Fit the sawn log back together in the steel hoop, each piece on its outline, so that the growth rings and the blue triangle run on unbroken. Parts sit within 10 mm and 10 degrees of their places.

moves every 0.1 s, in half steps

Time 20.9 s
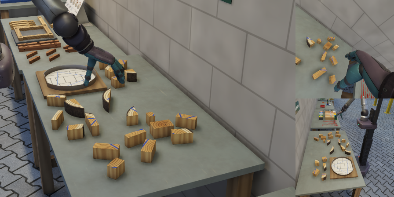C526 R466640574500600500593500536096t515488623i521606624m504606625r487607622l472604602e388518560

R498498500
hold
Ri501500500r500489501l500498501
R498500500i502500500m501500500r500458494l502476507
Rm502500500r502436467l506446496
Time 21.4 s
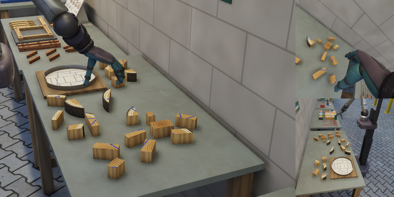C526 R466640574500600500593500536096t515488623i522605624m504606625r487579621l473590608e388518560

Rm502500500r503448447l507438468
Ri501500500r502475456l504461454
Rl502488462
hold
Rr500501495l501501494
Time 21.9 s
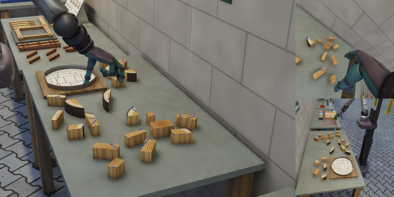C526 R466640574500600500593500536096t515488623i524605624m506606625r490539571l479539561e388518560

R498502500r500500498l500500498
R498512500r500500498e500514500
R498526500r500500498e500528500
R498542500r500500498e500544500
R498556500r500501499e503556492
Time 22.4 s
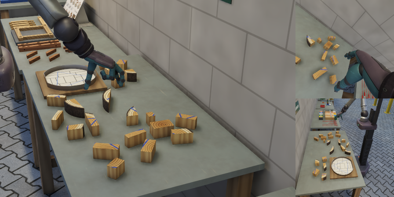C526 R466645574500600500593500536096t515488623i524605624m506606625r490539567l478539560e388522560

R498566500r500501499e506564485
R498566500e506564489
R498562500e503560494
R498558500e500558498
R498556500e500558500
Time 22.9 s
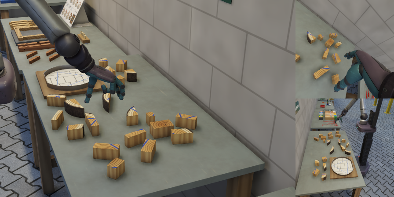C526 R466657574500600500593500536096t515488623i524605624m506606625r490540566l478539560e389534558

R498556500e500558500
R498556500e500558500
R498556500e500556502
R498556500e500558500
R498556500e500556502
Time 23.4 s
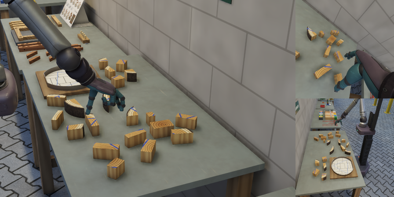C526 R466669574500600500593500536096t515488623i524605624m506606625r490540566l478539560e389545558

R498556500e500556502
R498556500e500556502
R498550500e495554507
R498540500e492546517
Re492530515
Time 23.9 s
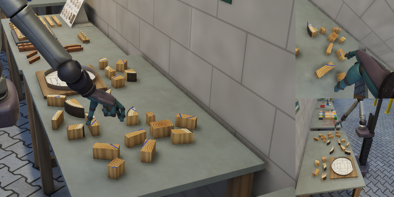C526 R466679574500600500593500536096t515488623i524605624m506606625r490540566l478539560e389556559

hold
hold
hold
hold
R502506514t500509501i500488501m500491500
R508510533500502500500t500512501i500485501m500488500
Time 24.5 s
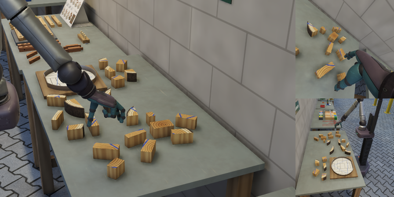C526 R466680575500600500593500536092t515492624i524598626m506602625r490540566l478539560e388558560

R517522571t500513501i500487500m500488500
R524532604500504500500t500512500i500489500m500488500e553542439
R530538633500504500500t500512500i500495500m500488500
R536540648500506500500t500506500i500495500m500494500
R539538655500506498500t500505500i500497500m500495500e617578474
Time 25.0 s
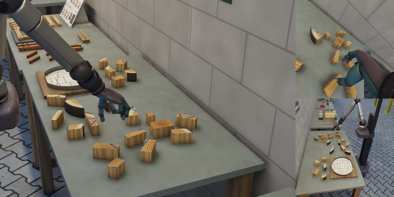C526 R472687597499600500594501534061t515509624i524585625m506585625r490540566l478539560e400566551

R539540661500506498500t500506500i500496500e625578513
R538542663500506498500t500502500i500498500e625578545
R538544663500508498500t500507500i500496500m500496500r500500499l501500499e620578567
R537544660t500499500i500501500m500499500r501500500l501500500
R535544658500506498500i500501500r500500501
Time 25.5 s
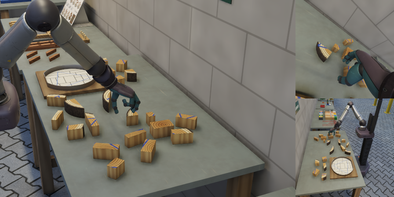C526 R480695628500600500596500529052t515514624i524581625m506582625r490540566l479539559e424581558

R533542646500506498500r500500501
R529536629t500498500
R521528598500504500500
R513518568
R507510537
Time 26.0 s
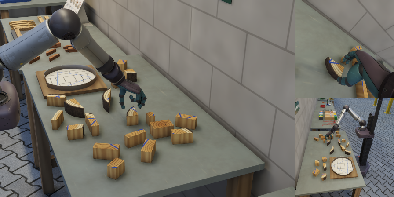C526 R485702650500600499596501527056t515511624i524583625m506582625r490540566l479539560e436592575

R502504518
hold
hold
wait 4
R499498496
hold
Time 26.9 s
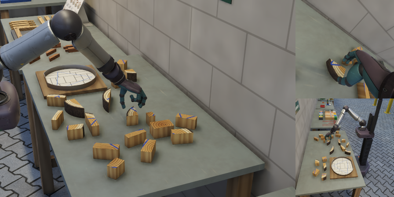C526 R485702651500600500596500527056t515511624i524583625m506582625r490540566l479539560e437594577

hold
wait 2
R500508500
R500520500
R500534502
R500546502t500505500i500495500m500495500e522538505
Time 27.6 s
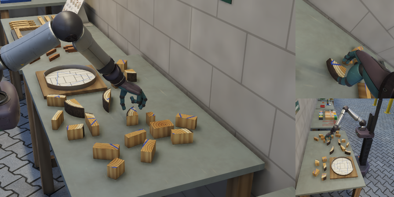C526 R486704651500600499596500527056t515511624i524583625m506582625r490540566l479539560e438595577

R498548500502502498500
R498546498t500505500i500495500m500495500
R498536498t500504500i500495500m500495500
R498524500500500500500t500499500i500495500m500495500
Ri500495500m500495500
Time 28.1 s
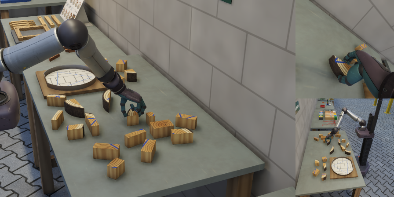C526 R486713652500600500597500526043t515516624i524575625m506575626r490540566l479539560e441602578

R498506500i500495500m501500500
Ri500495500
Ri500498500m500502500
Rt501511499i500496499m500494499r500500499l500500499
Rt501521497i499492498m499489497r500500497l500500497
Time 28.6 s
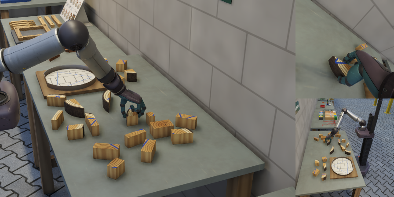C526 R486714652500600500597500526042t515515624i524570625m506574625r490540566l479539560e442602579

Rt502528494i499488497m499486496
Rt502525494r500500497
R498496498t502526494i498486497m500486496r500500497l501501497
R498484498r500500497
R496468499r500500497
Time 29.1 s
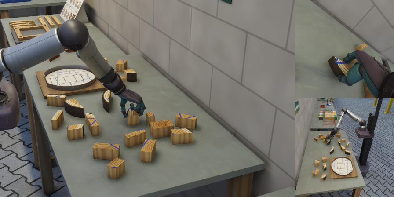C526 R486713652500600500597500526037t515518624i523569626m507571625r490540561l479540555e441602578

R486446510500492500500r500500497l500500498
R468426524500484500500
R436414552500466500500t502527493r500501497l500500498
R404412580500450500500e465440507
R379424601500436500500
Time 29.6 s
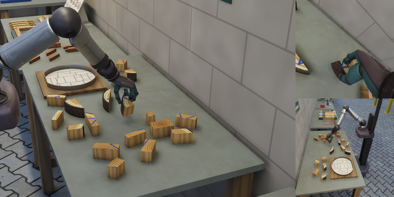C526 R475699661500600500590500544013t516534621i522561624m506563623r490541557l479540552e436592579

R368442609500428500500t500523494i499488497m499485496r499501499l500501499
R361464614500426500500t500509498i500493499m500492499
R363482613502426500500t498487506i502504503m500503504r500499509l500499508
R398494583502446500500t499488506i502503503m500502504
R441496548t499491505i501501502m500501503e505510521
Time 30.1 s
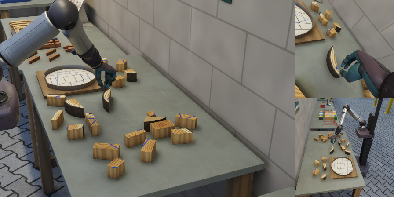C526 R452693681501600500561500579009t515534624i524559625m506558625r490540565l479539559e433588586

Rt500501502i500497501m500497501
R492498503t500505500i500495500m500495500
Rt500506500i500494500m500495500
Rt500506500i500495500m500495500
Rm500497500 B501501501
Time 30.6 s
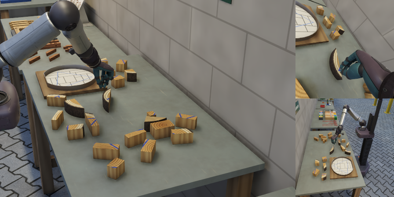C526 R450693683500600500559500581000t515540625i524552626m506551626r490540566l479539560e434589587

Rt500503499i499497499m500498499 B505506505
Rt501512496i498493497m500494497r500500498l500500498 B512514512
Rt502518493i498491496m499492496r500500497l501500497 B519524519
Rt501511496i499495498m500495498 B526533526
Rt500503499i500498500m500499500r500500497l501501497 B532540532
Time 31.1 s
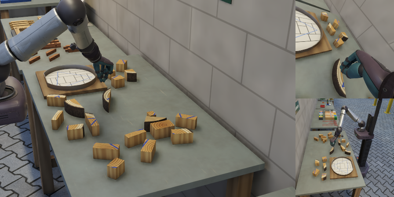C526 R447693703500600501554499584000t515543624i524550625m506549625r490540563l479539557e437589603

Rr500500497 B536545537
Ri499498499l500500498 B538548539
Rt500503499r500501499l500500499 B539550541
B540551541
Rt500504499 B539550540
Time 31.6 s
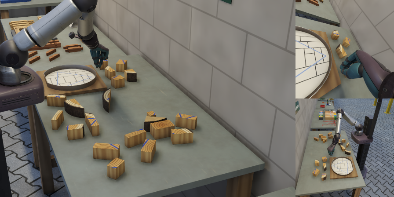C526 R436693750500600500540500592000t515541624i524550625m506550625r491541561l479540555e440589649

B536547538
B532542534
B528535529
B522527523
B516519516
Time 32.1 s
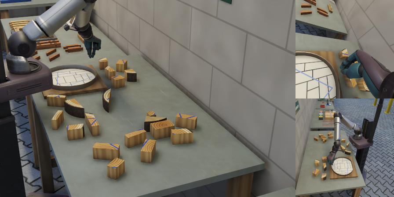C526 R422693783500600500530500595000t515542624i524550625m506550625r491541561l479540555e438588685

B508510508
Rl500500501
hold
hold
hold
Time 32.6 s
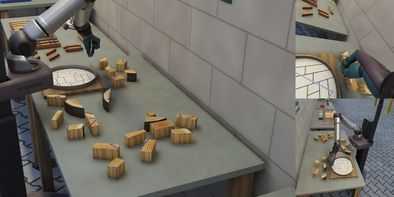C526 R421693785500600501529499596000t515542624i524550625m506550625r490541561l479540556e438588689

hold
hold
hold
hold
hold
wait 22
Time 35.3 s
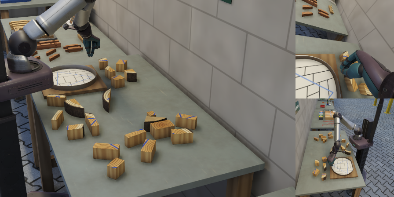C526 R421693785500600500529500596000t515542624i524550625m506550625r490541561l479540556e438589690

R504500482500490500500t500503499i500499500m500499499
R511502465500480500500t500495500i501506501m500507500r500500502l500500501
R518504444500468500500t500483500i502517501m500514500r500499503l500499502
R524506429500460500500t500480501i500525500m501524501r500498503l501499503e504478442
R527506421500456500500t500479500i500519500m500518500r500499503e514490427
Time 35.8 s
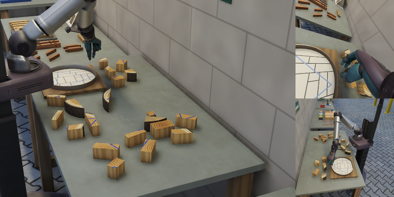C526 R424694777500600500512500599028t515526625i525570626m507568626r491539564l479539558e439587683

R530506415500452500500i499512499m500514500l500500502
R530508411502448500500
R531508405502444500500
R534506400502438500500
R540506384500428500500
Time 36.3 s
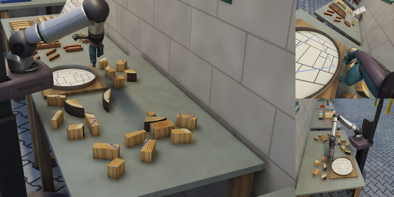C526 R430696759500600499477501597046t515516624i524577625m507577626r491540565l478539559e451601658

R544506369502418500500e531676331
R550508353502410502500e508664352
R552510344502404502500e491636378
R552512340502400502500e481596405
R553514338500400500500e478564426
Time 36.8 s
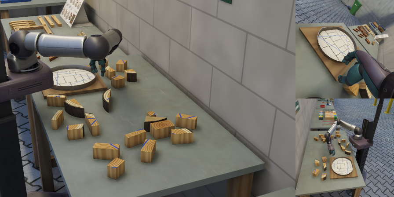C526 R440698730500600501425500567046t515516624i524577625m507577626r491540565l478539559e453630630

R555516336500400500500e479540445
R555516338498400500500e483518461
R551514350498408500500e484508468
R544512369496420499500e489498478
R534508398496438499500e492496485
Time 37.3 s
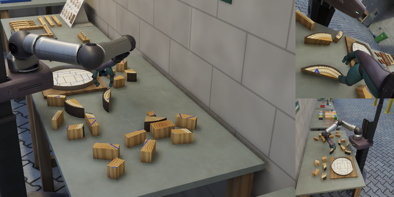C526 R450701701500600502401499512046t515516624i524577625m507577626r491540565l478539559e449636620

R524506429496456499500
R514504457496474499500
R507502479496486499500
R501500490
hold
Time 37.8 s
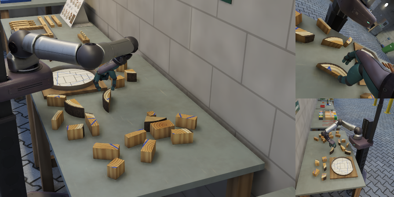C526 R453702694499600501400499496046t515516624i524577625m507577626r491540565l478539559e448635619

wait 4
R496500499
hold
hold
R498500502
hold
hold
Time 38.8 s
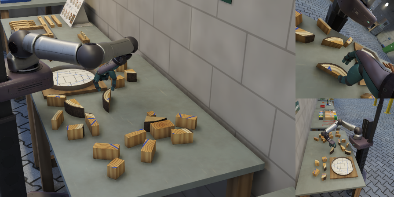C526 R452702694500600500400500496046t515516624i524577625m507577626r491540565l478539559e448635619

hold
R496508499
R496520501
R496534501
R498544502t500506500i500495500m500494500
R498548502
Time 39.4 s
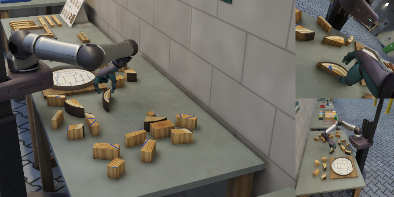C526 R452706694499600500400499496044t515517624i524576625m507576626r491540565l478539559e448637619

R498544500i500495500m500494500
R498534500t500504500i500495500m500494500e500522500
R498522500t500504500i500495500m500494500
R498512500t500504500i500495500m500497500
R498506500t500501500i499499500
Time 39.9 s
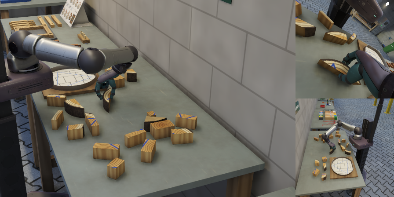C526 R452713694500600500400500496031t515522625i524569626m507568626r491540565l478539559e449640620

Rt501511498i499496499m499495498r499501499l501500499
Rt501521494i499491497m499490496r500500498l501500497
Rt502527492i499488497m499487495r500500497
Rr500500497
Rt502526492i498487497m500486495r500500497l501500497
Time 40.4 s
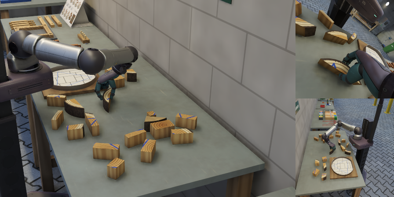C526 R452713694500600500400500496028t515524624i524568625m506567625r490540563l479539557e449641620

Rr500500497
R498496500r500500497
R498484500m499487495r500500497l500500498
R498464500500500498500
R498438500
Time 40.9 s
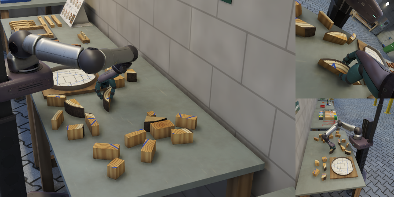C526 R452711694500600500400500496028t515524624i524568626m506567625r491539558l479539553e449640620

R496418499r499501499l500501499e497460495
R498408500e495460493
R498410500
R498430500r500501499l500501499
R496452499
